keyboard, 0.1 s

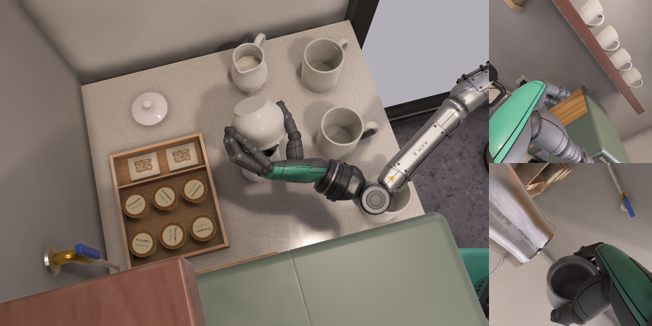R -11 696 301, -45 -25 86, -89 6 -45, 79, tips 16 1 125, 21 93 125, 4 96 125, -12 91 121, -27 89 109. L 365 401 -363, -60 2 80, 80 -1 60, 96, tips 15 12 123, 21 -106 124, 4 -106 125, -13 -107 122, -28 -104 102. Camera 889, -4 95 31, 100 5 0

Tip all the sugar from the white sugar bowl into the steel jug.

R> s1 x15
